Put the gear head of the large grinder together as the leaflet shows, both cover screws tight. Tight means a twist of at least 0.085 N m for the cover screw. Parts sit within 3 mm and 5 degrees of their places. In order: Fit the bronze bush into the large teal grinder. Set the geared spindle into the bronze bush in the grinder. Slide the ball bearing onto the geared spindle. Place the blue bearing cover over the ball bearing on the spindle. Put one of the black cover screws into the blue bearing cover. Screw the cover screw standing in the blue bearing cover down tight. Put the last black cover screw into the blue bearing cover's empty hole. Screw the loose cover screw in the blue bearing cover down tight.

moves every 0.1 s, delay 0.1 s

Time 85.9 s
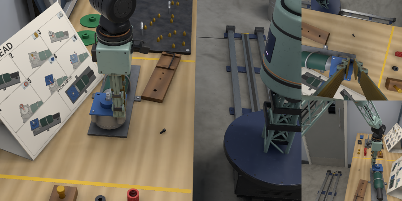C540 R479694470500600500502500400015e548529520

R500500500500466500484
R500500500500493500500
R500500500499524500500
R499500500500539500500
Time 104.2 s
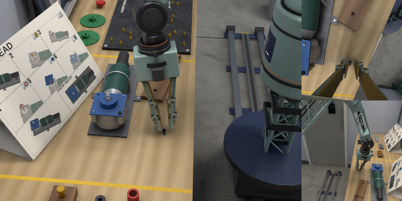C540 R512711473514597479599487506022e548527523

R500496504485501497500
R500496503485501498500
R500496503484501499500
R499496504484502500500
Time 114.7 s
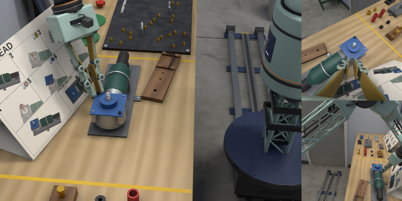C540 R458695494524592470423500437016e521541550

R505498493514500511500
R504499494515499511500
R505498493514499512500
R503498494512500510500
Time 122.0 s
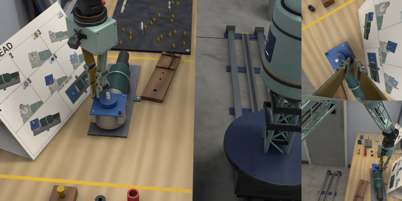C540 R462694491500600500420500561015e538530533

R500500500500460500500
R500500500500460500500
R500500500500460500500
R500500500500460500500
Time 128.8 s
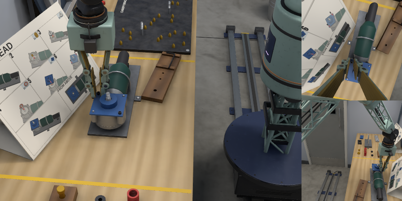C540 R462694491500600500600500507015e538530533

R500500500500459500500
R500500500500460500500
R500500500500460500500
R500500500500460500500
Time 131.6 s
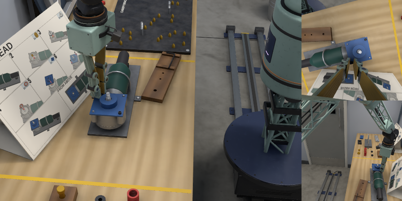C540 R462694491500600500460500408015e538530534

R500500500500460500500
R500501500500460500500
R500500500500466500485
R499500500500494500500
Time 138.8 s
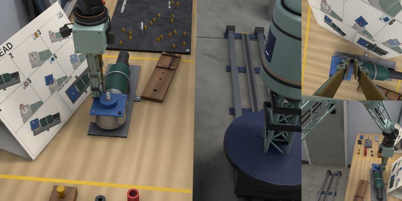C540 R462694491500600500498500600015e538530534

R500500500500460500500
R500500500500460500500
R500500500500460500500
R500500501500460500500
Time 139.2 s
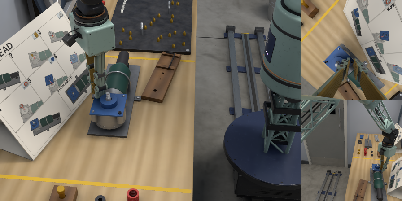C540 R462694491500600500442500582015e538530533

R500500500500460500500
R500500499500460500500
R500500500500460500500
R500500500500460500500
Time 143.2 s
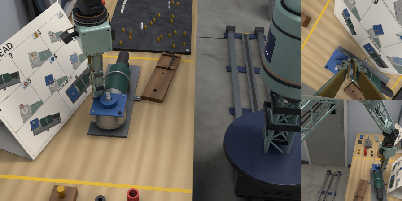C540 R461694491500600500474500597008e538530534

R501500500500540500500
R501500500500540500500
R501500500500540499500
R501500500500540499500
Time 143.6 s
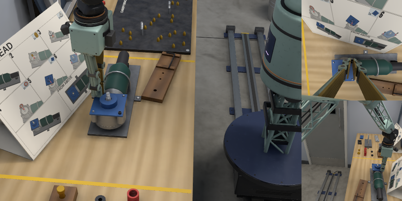C540 R461694491499600500534500594008e538530533

R501500500500540500500
R501500500500540500500
R501500500500540500500
R500500500499540499500
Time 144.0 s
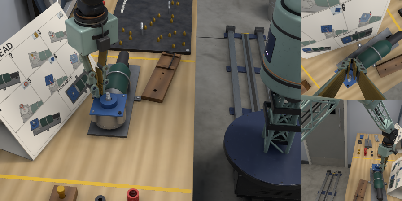C540 R461694491499600500581500559008e538530533

R500500500499540500500
R500500500500541500500
R501500500500541500500
R500500500500540500500
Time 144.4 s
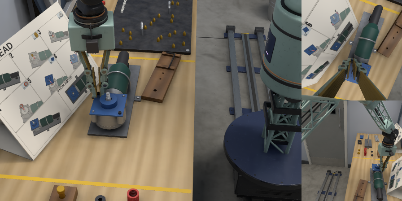C540 R461694491500600500600500501008e538530533

R500500500499540500500
R500500500500540500500
R500500500500540500500
R500500500500537500500
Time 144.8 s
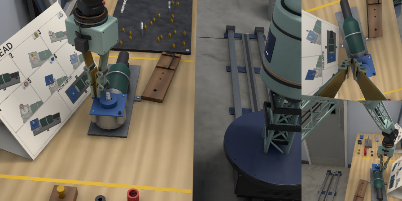C540 R462694491500600500583500444008e538530533

R500500500500523500500
R500500500500508500500
hold
hold
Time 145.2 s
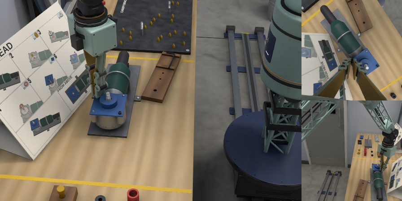C540 R462694491500600500564500423008e538530533

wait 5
R500500500500499500510
R500500500500494500507
R500500500500481500500
R500500500500467500500
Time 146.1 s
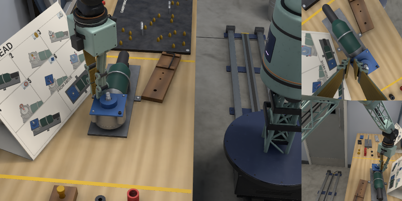C540 R462694491500600500569500428015e538530533

R500501500500461500500
R500500500500460500500
R500500500500460500500
R500500500500459500500
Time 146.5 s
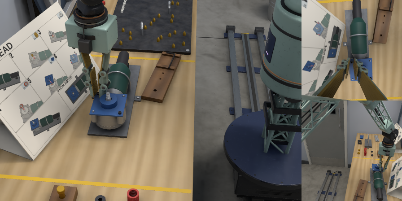C540 R462694491500600500597500478016e538530533

R500500500500460500500
R500500500500460500500
R500500500500460500500
R500500500500460500500
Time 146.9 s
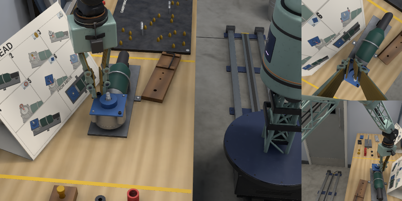C540 R462694491499600500593500537016e538530533

R500500500500460500500
R500500500500460500500
R500500500500460500500
R500500500500460500500
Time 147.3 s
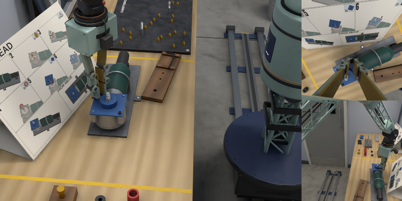C540 R462694491500600500555501583015e538530534

R500500500500460500500
R500500500501460500500
R500500500501460500500
R500500500500460500500
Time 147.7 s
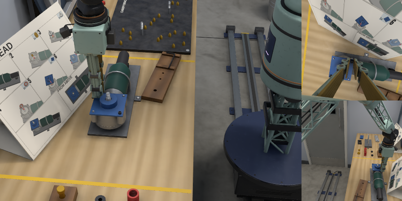C540 R462694491500600500498500600015e538530533

R500500501500460500500
R500500500500460500500
R500500499500460500500
R500500500500460500500
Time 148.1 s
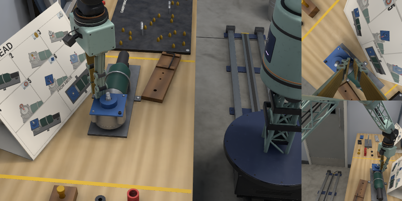C540 R462694491500600500442500581015e538530533

R500500500500460500500
R500500500500460500500
R500500500500460500500
R500500500500460500500
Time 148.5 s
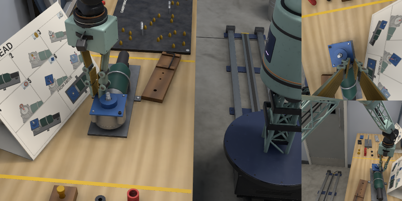C540 R462694491500600500406500534015e538530533

R500500500500460500500
R500500500500461500500
R500500500500461500500
R500500500500460500500
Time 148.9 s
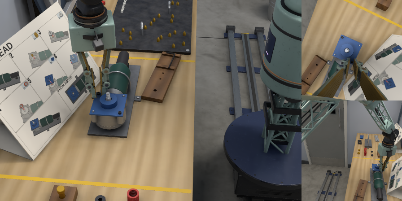C540 R462694491500600500403500475015e538530533

R500500500500460500500
R500500500500460500500
R500500500500460500500
R500500500500460500500
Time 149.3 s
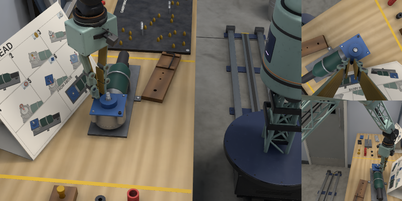C540 R462694491500600500435500424015e538530533

R500500500500460501500
R500500500500460501500
R500500500500460500500
R499501500500460500500
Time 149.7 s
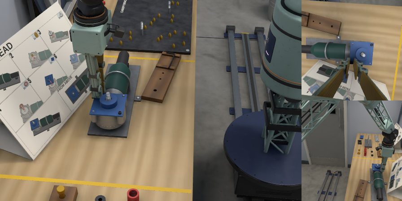C540 R462694491500600500497500400015e538530533

R500501500500466500484
R500500501500494500500
R500500501500524500500
R500500500500538500500
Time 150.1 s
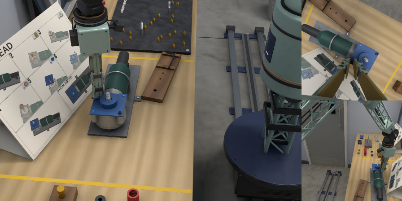C540 R461694491500600500509500400009e538530533

R500500500500541500500
R500500500500541500500
R500500500500540500500
R500500500500540500500
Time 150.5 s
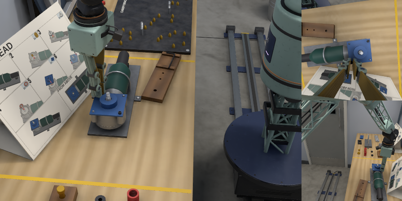C540 R461694491500600500457500410008e538530533

R500500500500540500500
R500500501500540500500
R500500501500540500500
R500500500500540500500
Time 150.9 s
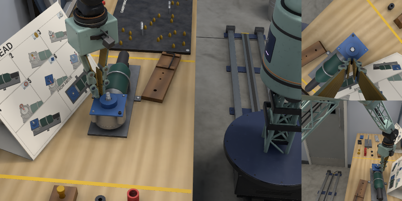C540 R461694491500600500413500450008e538530533

R500500500500540500500
R500500500500541500500
R500500501500541500500
R500500501500540500500
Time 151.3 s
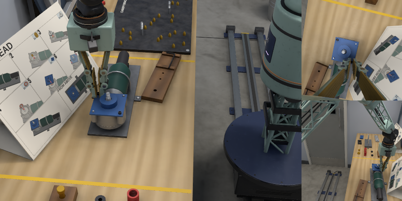C540 R461694491500600500400500509008e538530533

R500500501500540500500
R500500500500540500500
R500500500500540500500
R500500501500540500500
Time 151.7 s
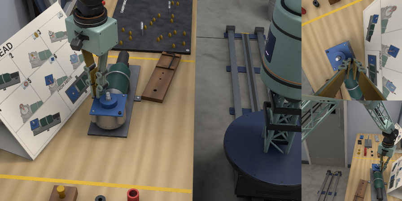C540 R461694491500600500423500564008e538530533

R500500501500541500500
R500500501500540500500
R500500500500540500500
R500500500500540500500
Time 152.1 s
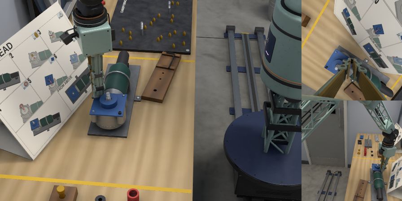C540 R461694491500600500474500596008e538530533

R500500500500540500500
R500500501500540500500
R500500501500540500500
R500500500500540500500
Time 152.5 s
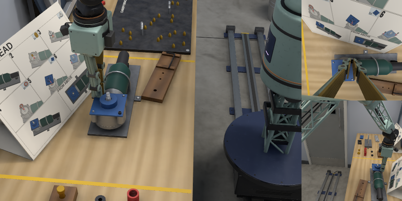C540 R461694491500600500533500594008e538530533

R500500500500541500500
R500500500500541500500
R500500500500540500500
R500500500500540500500
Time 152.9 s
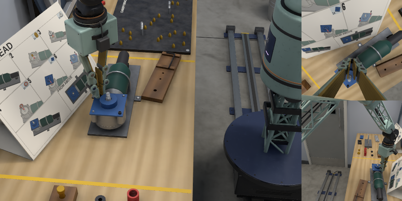C540 R461694491500600500581500559008e538530533

R500500500500541500500
R500500500500541500500
R500500500500540500500
R500500500500540500500
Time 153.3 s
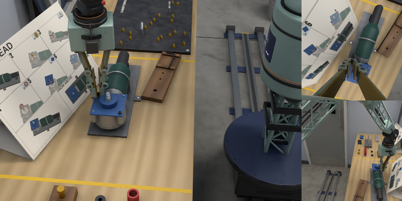C540 R461694491500600500600500502008e538530533

R500500500500541500500
R500500500500540500500
R500500500500540500500
R500500500500538500500
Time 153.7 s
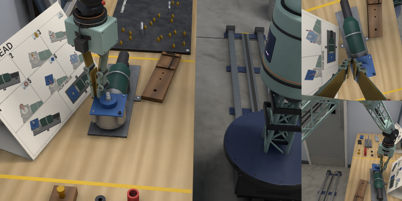C540 R461694491500600500583500445008e538530533

R500500500500524500500
R500500500500508500500
R500500500500501500500
hold
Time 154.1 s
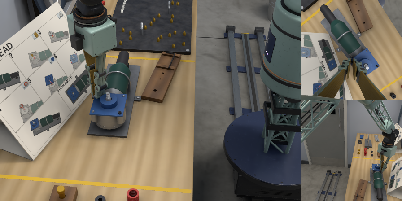C540 R461694491500600500564500423008e538530533

R500500500500500500510
R500500500500498500507
R500500500500494500500
R500500500500481500500
R500501500500467500500
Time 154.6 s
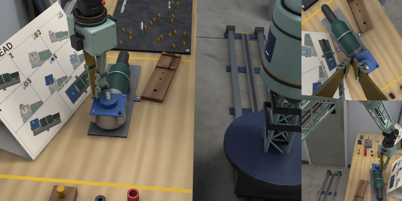C540 R461694491500600500567500426017e538530533

R500501500500461500500
R500501501500460500500
R500501501500459500500
R500501501500460500500
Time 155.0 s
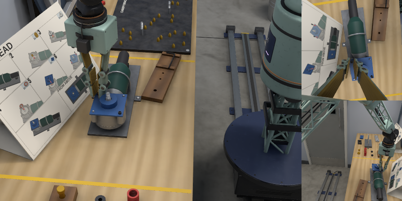C540 R462694491500600500595500470015e538530533

R500501500500460500500
R500501500500460500500
R500501500500460500500
R500501500500460500500
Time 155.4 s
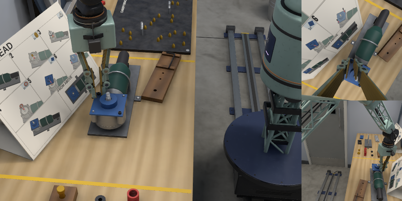C540 R461694491500600500596500529016e538530534

R500501500500460501500
R500501500500459500500
R500501500500460500500
R500501500500460500500
